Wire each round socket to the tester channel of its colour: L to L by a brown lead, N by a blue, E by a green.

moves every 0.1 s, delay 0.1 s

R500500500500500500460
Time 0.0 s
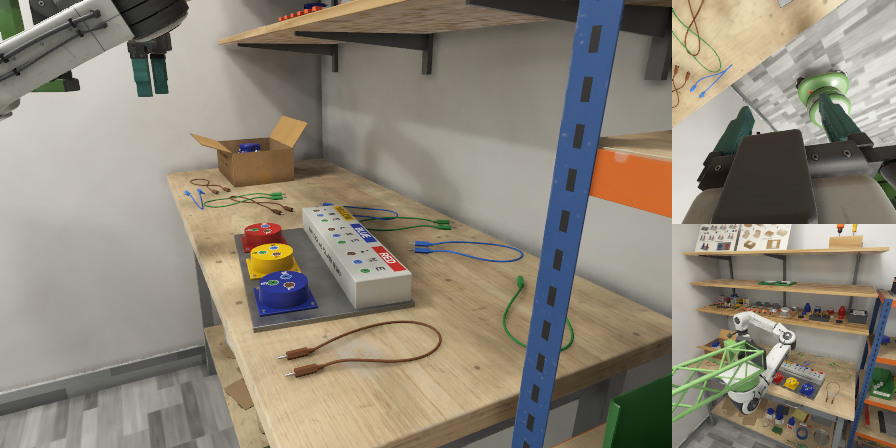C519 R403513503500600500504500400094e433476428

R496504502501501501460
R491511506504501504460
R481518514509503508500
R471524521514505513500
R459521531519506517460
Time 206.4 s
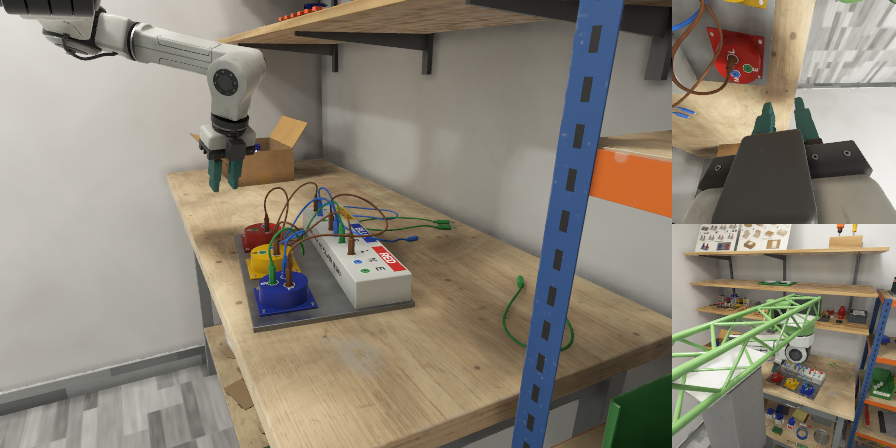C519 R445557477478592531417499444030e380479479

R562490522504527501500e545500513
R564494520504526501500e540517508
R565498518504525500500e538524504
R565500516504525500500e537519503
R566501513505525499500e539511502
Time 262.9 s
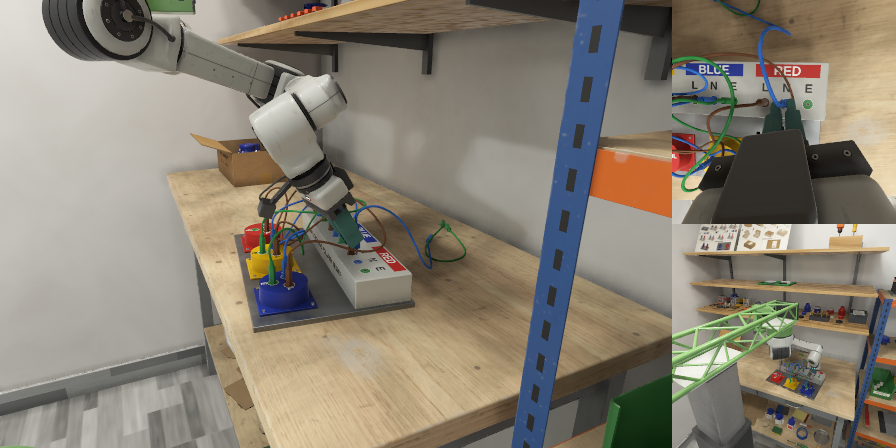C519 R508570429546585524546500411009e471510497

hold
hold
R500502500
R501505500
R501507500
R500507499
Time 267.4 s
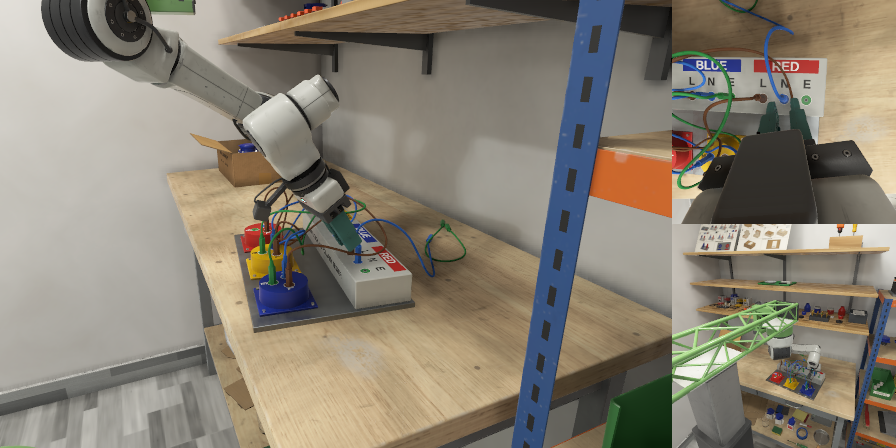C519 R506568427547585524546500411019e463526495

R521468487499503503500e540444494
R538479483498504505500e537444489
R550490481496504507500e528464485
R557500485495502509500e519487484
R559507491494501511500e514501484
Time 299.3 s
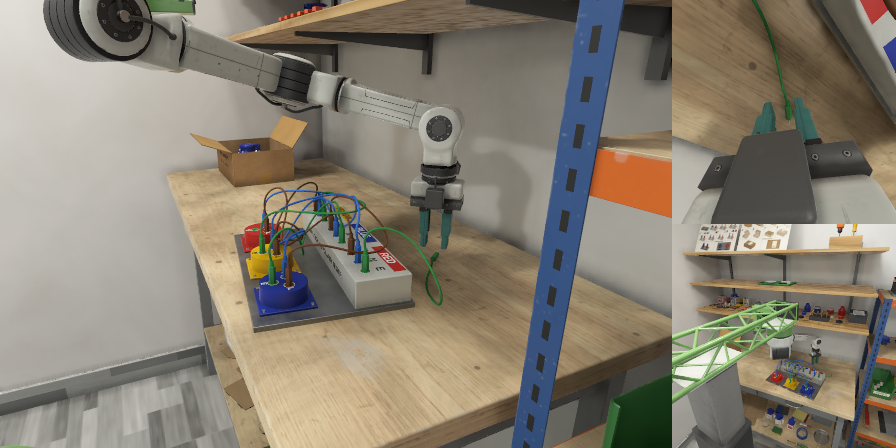C519 R549585458500600500407500537030e477506494

hold
hold
hold
Re497513498
Re493523497
Re492527495
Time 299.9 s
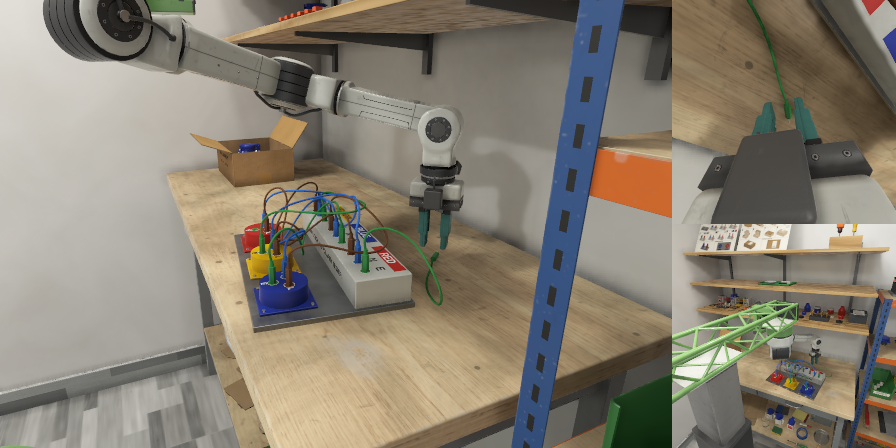C519 R549585459500600501408500539030e476508493

Re493525494
Re494525493
Re495519494
hold
hold
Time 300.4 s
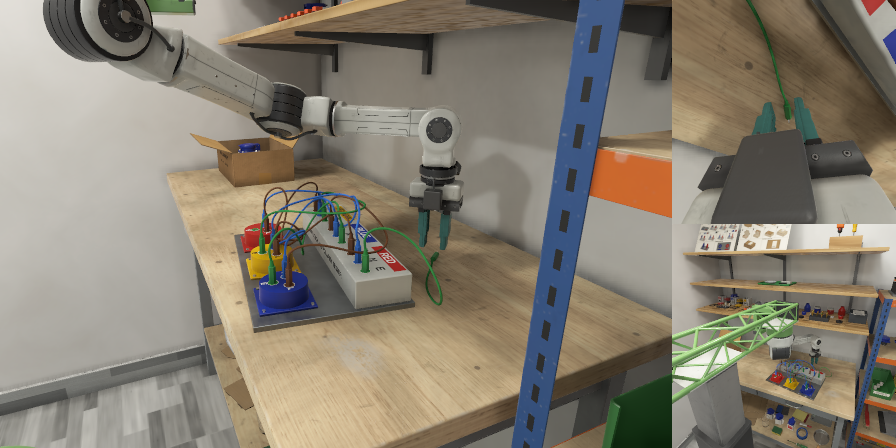C519 R549585459500600500408500539030e473521490

hold
R503507508500501500500
R505515515500502500500
R506520516500502500500
R505520513500502500500
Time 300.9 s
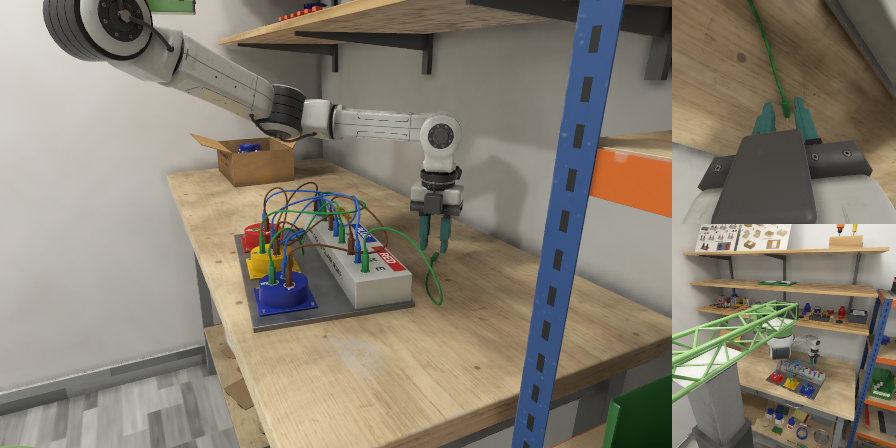C519 R550589463500600500409500541030e472522490

R504516509
R502511505500500500470
R501505501
R500502500
hold
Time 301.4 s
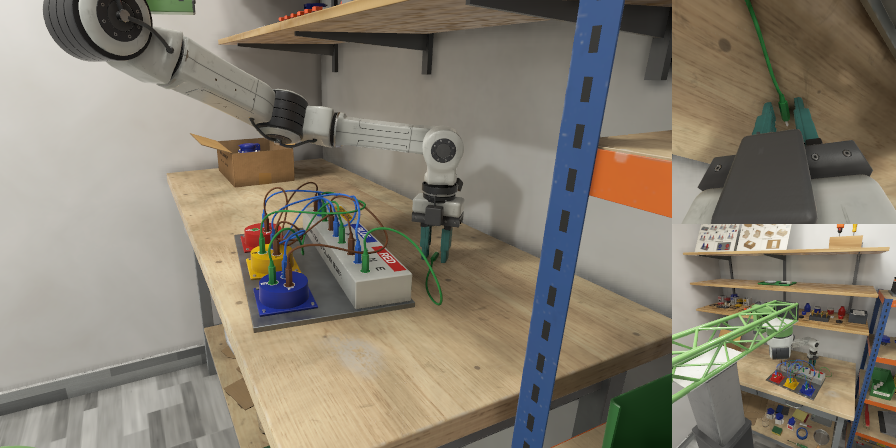C519 R552595466500600500409500542029e473524488

hold
hold
hold
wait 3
R504496497
R511491493
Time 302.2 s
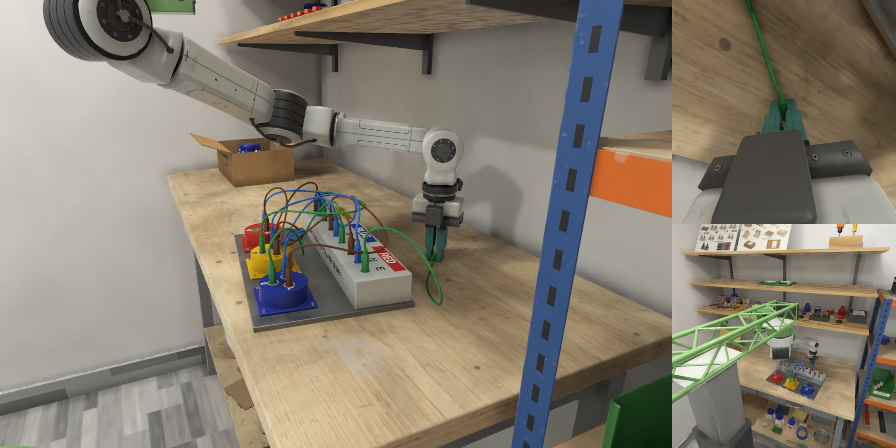C519 R552595466500600500409500542011e473524488

R525489485
R536493479
R539499477501500499500
R534504481
R521507489
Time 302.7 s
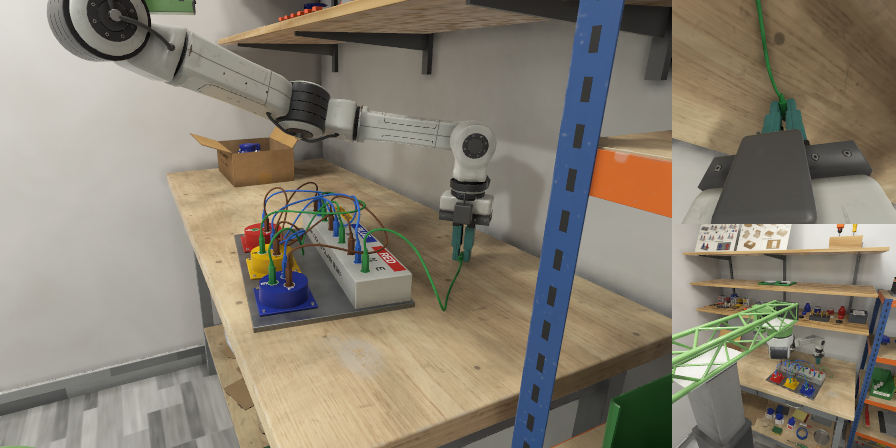C519 R566593458500600500409499541011e486519476

R509507496500500499510
R502505500
hold
hold
R500499500501500500500
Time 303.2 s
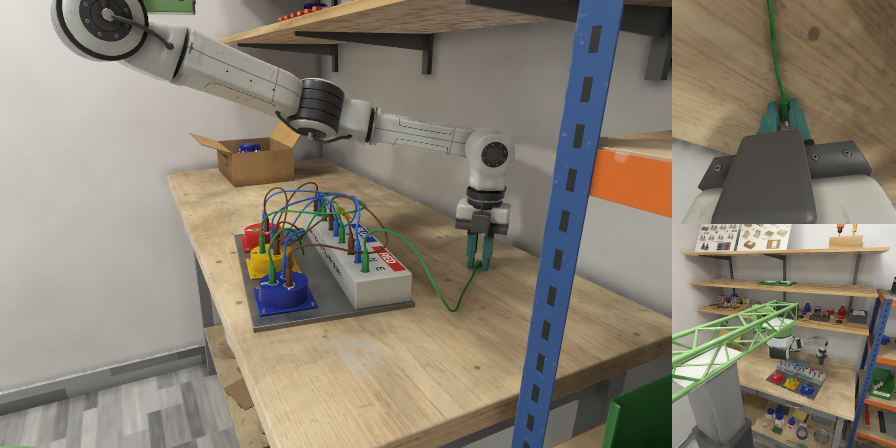C519 R571595455501600501409500542021e491518468

R500499500507500497500
R500498500514500493500
R499497500522500490500
R500496500527500488500e502492503
R500496499529500487500
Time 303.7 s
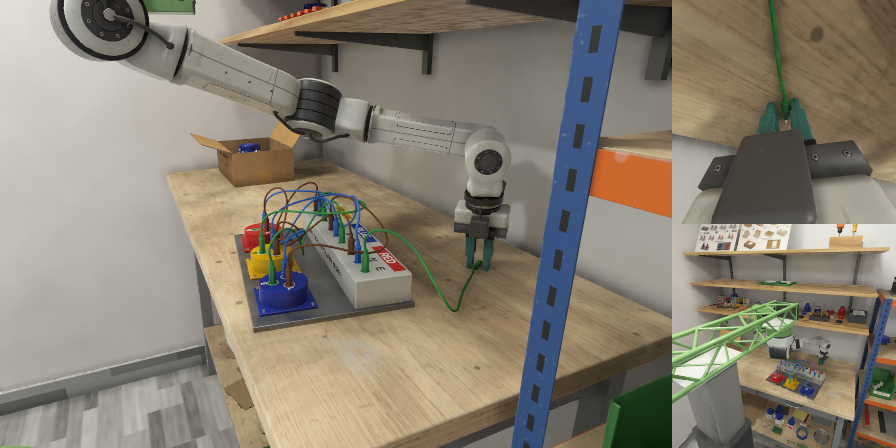C519 R571595455509598520409500542021e490518471

R500496500530500486500
R500497500530500487500
R500497501529500487500
R500497501524500489500
R500498502518500491500
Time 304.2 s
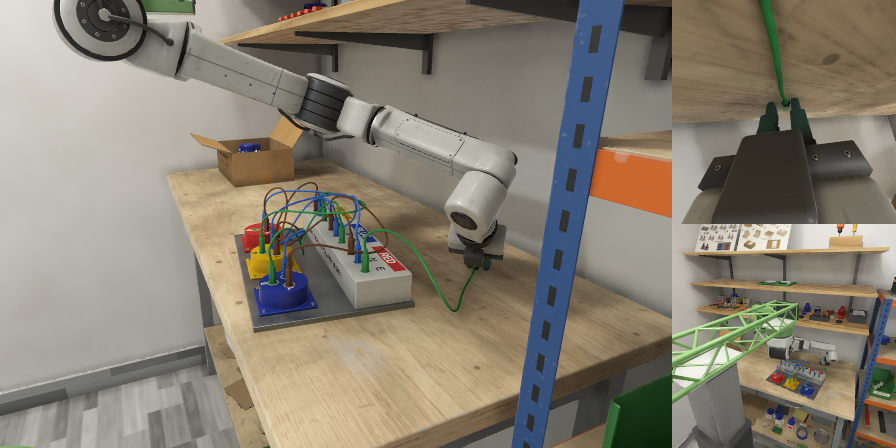C519 R572593455531568566409500542021e495516463

R500498501510500495500
R500499500
hold
hold
R499501500500499500479
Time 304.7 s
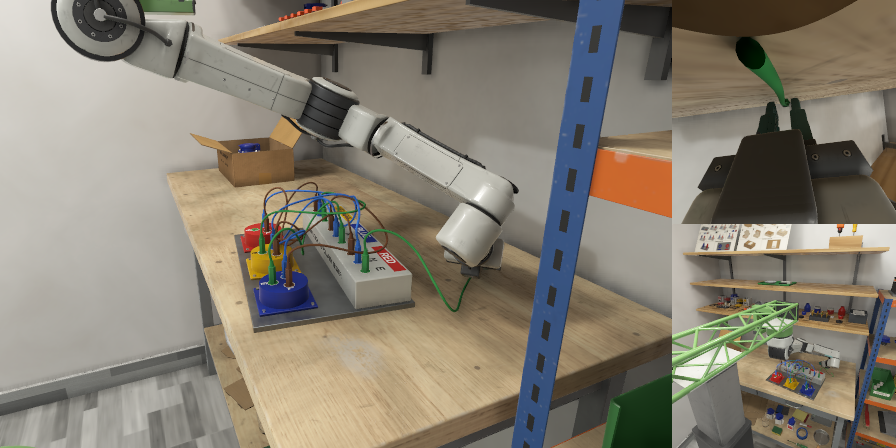C519 R572592456536553577409500542021e497518458

hold
R499501500
hold
R500501500500501500500
hold
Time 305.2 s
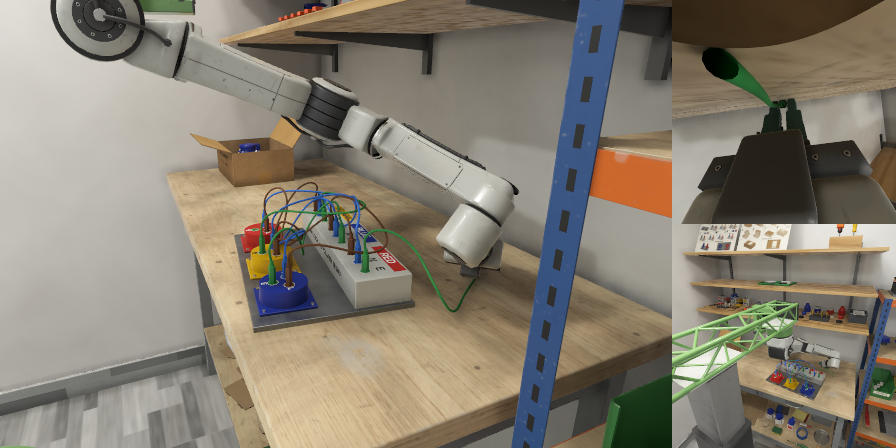C519 R571593456535553577409500541011e497518457

hold
hold
R499495501499500501500
R496489502497499501500
R488481507493496503500
R477476511487492505500
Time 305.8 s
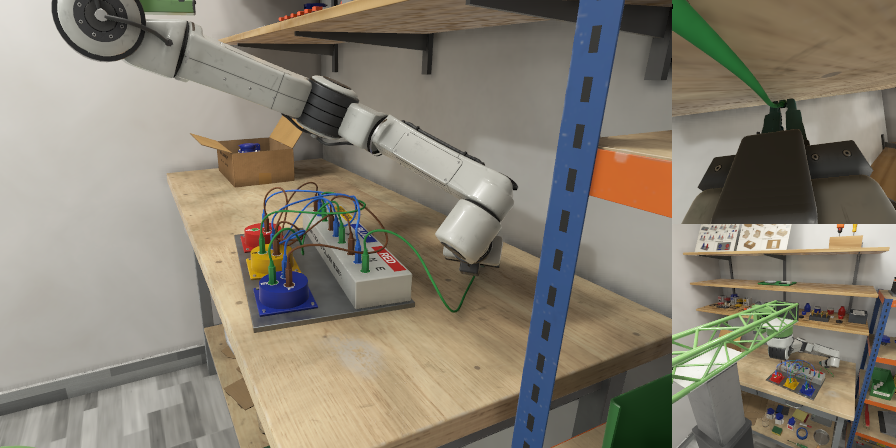C519 R571590456535554576409500542011e496516460

R466474516479488508500e480483549
R458474519474486509500e471485555
R455474518470484508500e462493555
R455473515468483507500
R457472512468483505500
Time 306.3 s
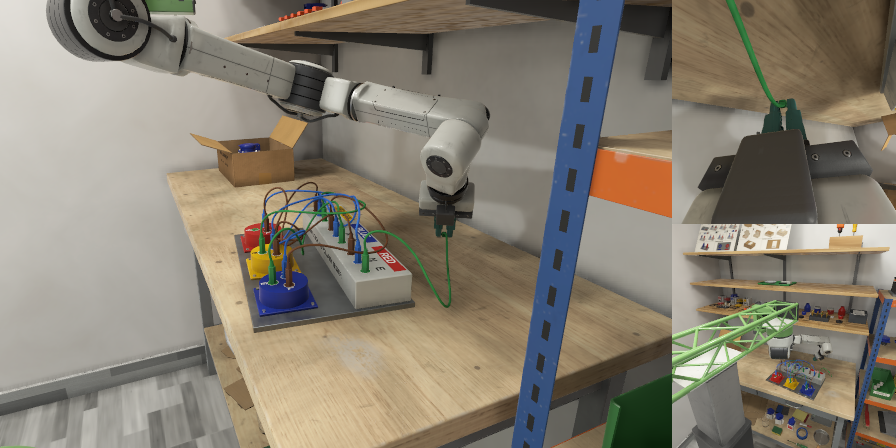C519 R553577464513583554402501521011e484510485

R460472510468484503500
R463472508468484501500
R466471507468483500500e450517524
R465472504472479498500e449511522
R462473501477475496500e446512519
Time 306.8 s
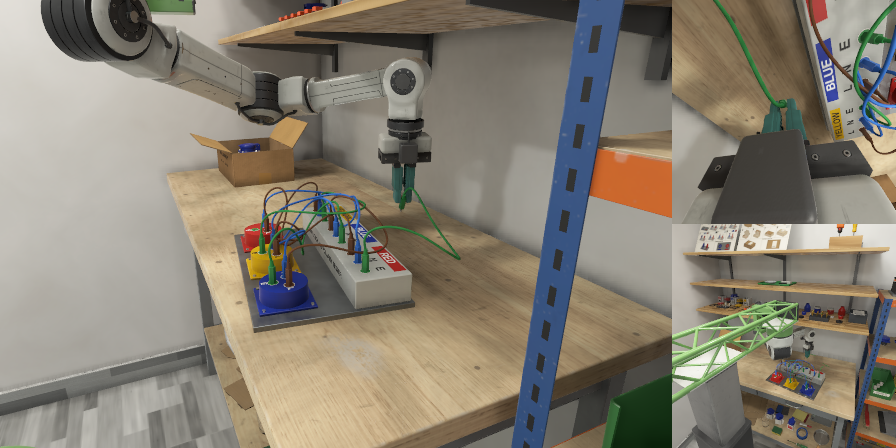C519 R532563469501600501400501491011e458516503

R457476498483472495500
R454480496487469495500
R452484497490467496500e439525500
R451488499492466496500e435513501
R449493504494469496500e430512495
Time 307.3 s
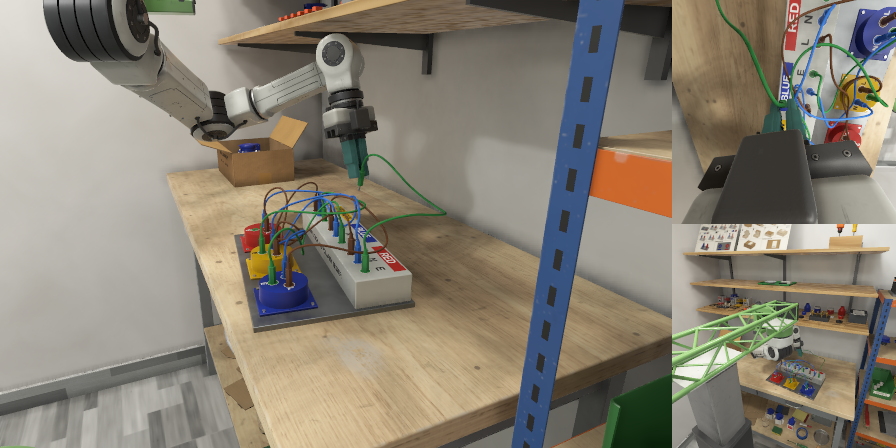C519 R509551469518595476419501442011e427526509

R446498509495473496500e427519484
R444504514496477496500e423524472
R442508517497479496500
R443509519498482497500
R445510519498484497500
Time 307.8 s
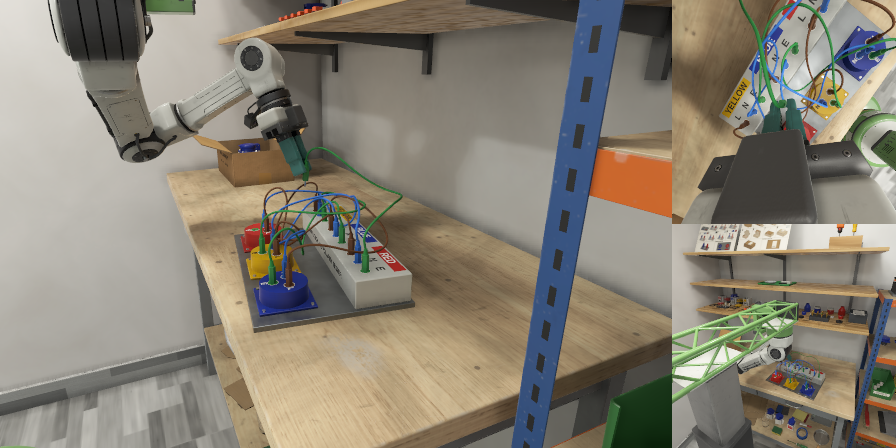C519 R481551474537591482456500410011e387536497

R447513519499484497500
R449517518499485497500
R461527515499488498500
R475536511499492499500
R490537505500496500500
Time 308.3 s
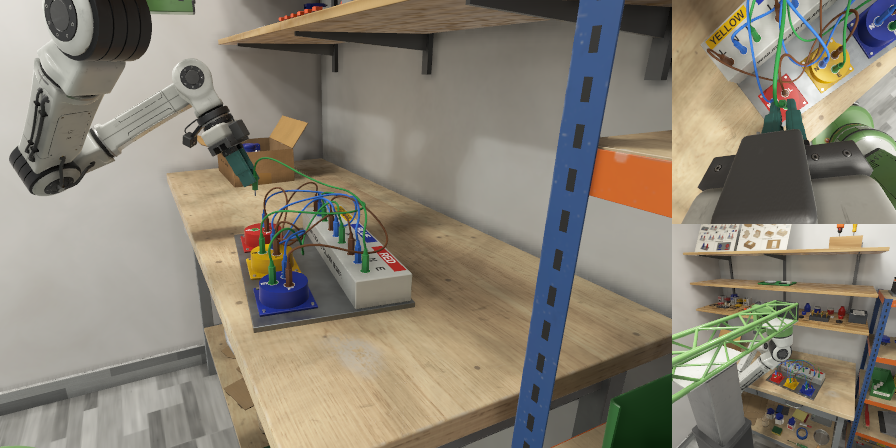C519 R454560483547588491482500402011e358545464

R501534501
R506524500
R506513500
R503504499
R501501499
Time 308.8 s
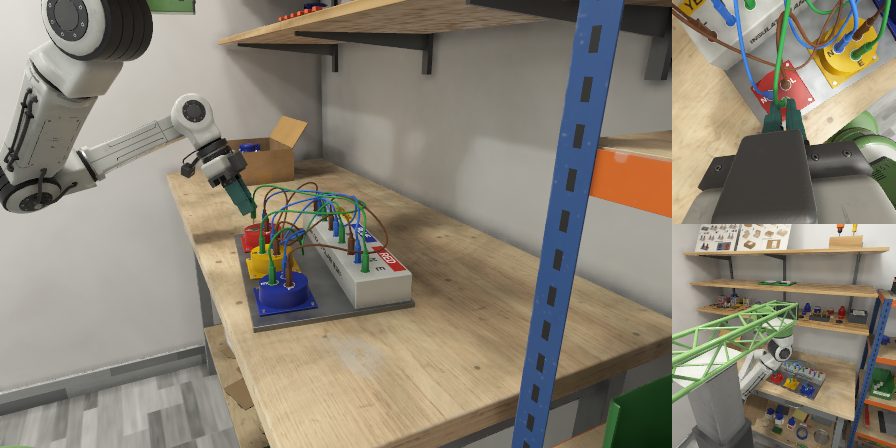C519 R454575485547588493485500401011e356549454

hold
hold
R500503500
R500506500
R500507500
R500507500
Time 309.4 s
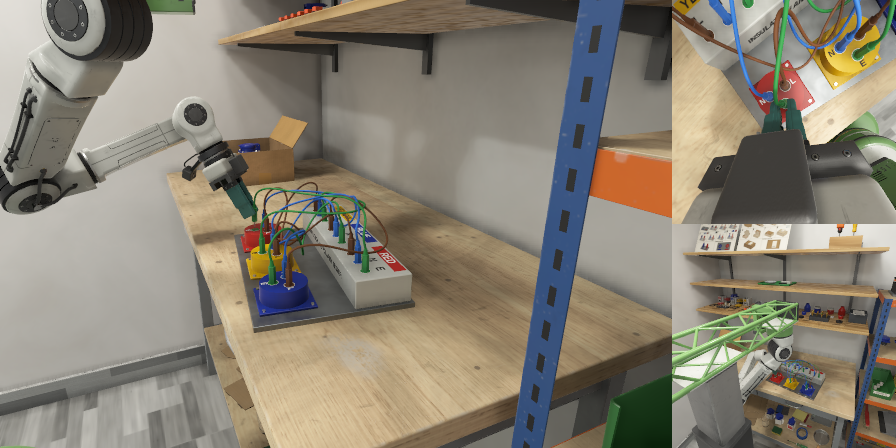C519 R454576485547588493485500401011e356549453

R499506500
R499504500
hold
hold
R500506500
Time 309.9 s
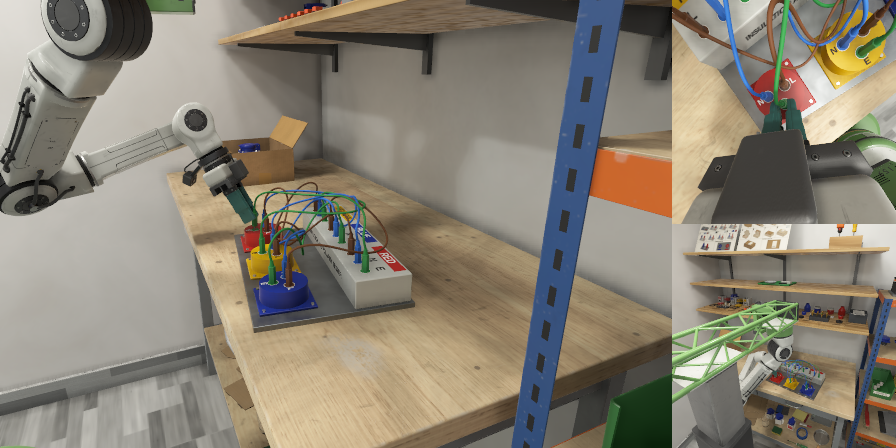C519 R454579484547588493485500401011e356549451

R500511500
R500513500
R501515500
R501512500
hold
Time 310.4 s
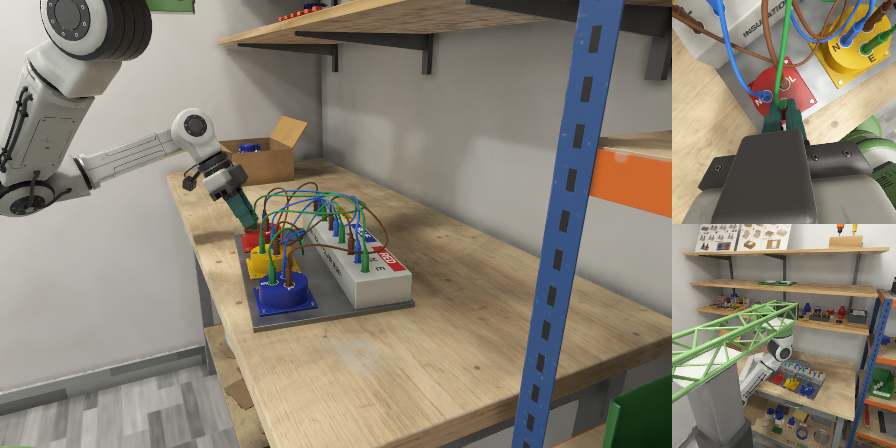C519 R454581484548587493485500401011e355549450

hold
R501504501
R501499500
R501497500
hold
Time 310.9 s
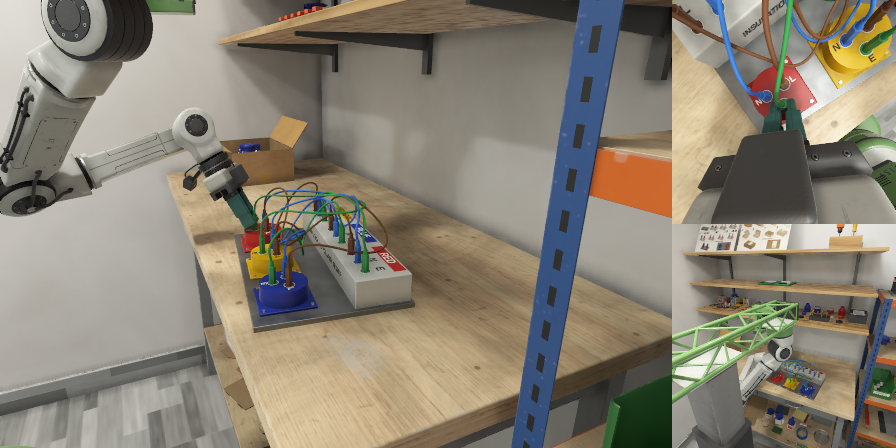C519 R454581484547588493485500401011e355549451

hold
R501497500500500500510
R501497500500500499508
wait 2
R501498500500500500500
R500500500
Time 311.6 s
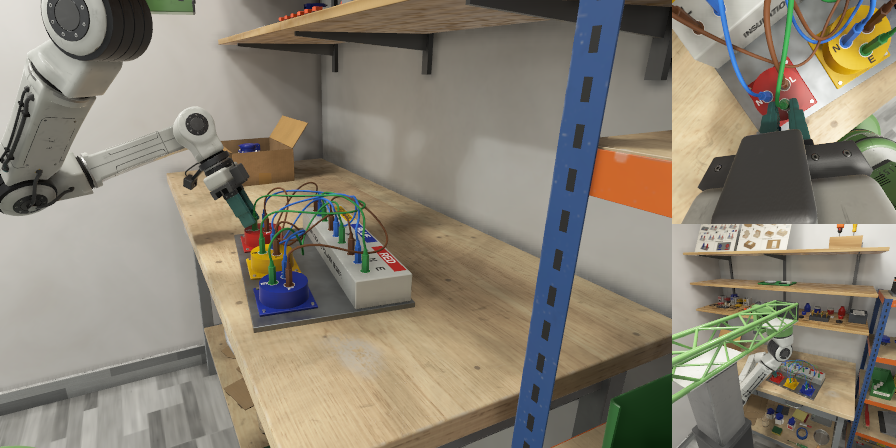C519 R454581485547588493485500401019e355549451

hold
hold
R497495500
R494488501500500500503e498498500
R492475501e497496504
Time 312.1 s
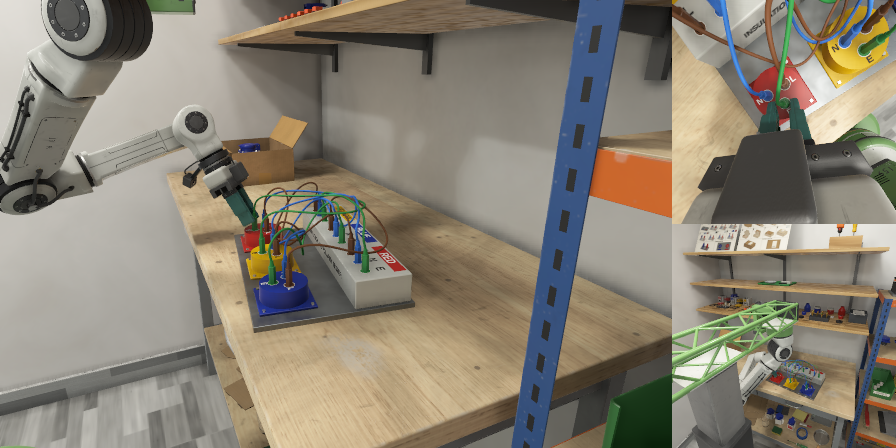C519 R453579485547588493485500401019e355549452

R492464501500500500508
R494452501500500499500
R498446501500500498504
R503447501499500496500
R508452502499500494500
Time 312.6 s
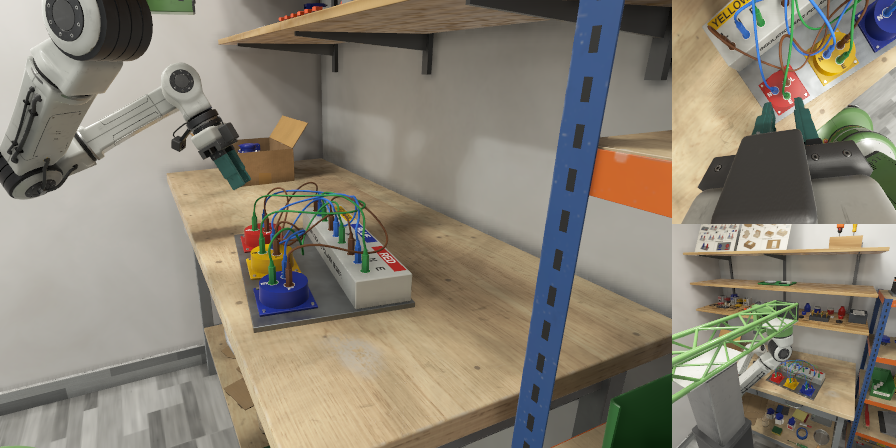C519 R450556485548587493485500401030e354544460

R509465502499500494500
R508478501499500494500
R505489501
hold
R501500500
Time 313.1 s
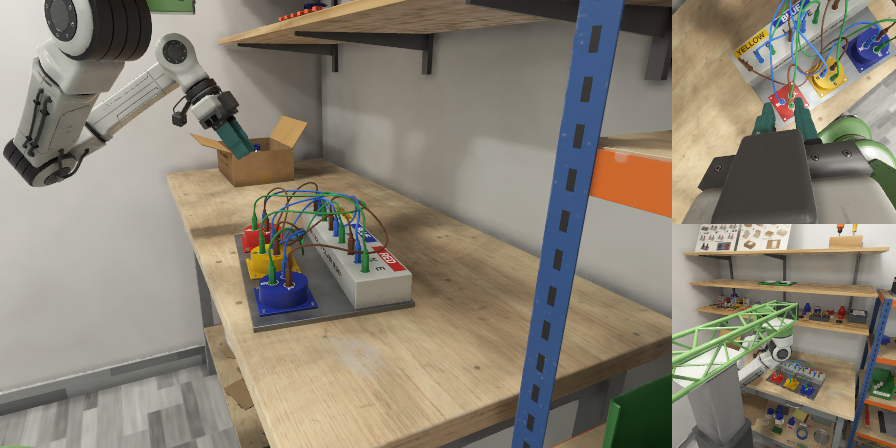C519 R454543486555583492485500401030e356540469

hold
hold
hold
hold
hold
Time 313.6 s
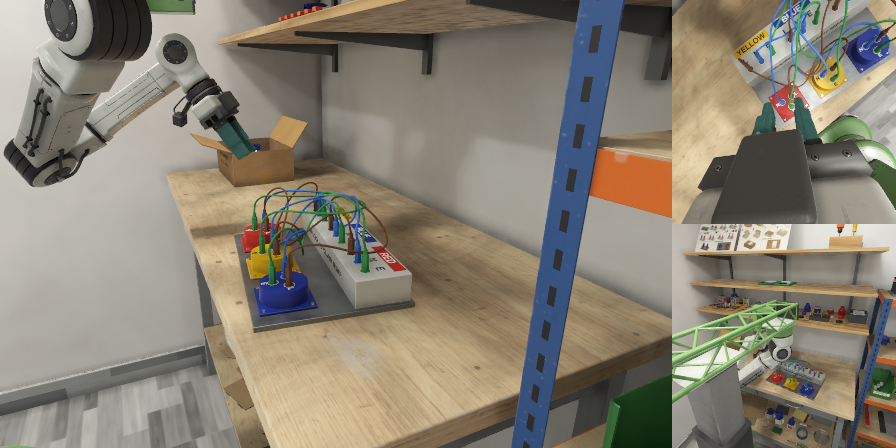C519 R454543486556583492485500401030e356540469

hold
hold
hold
hold
hold
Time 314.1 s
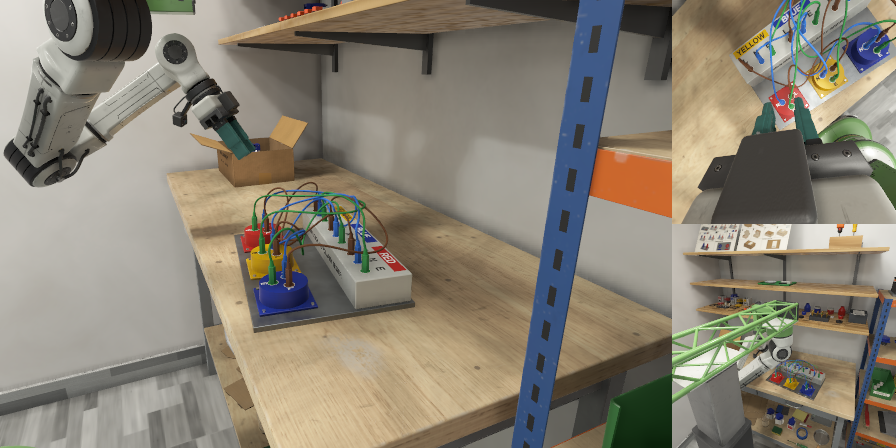C519 R454543486556583492485500401030e356540469

done
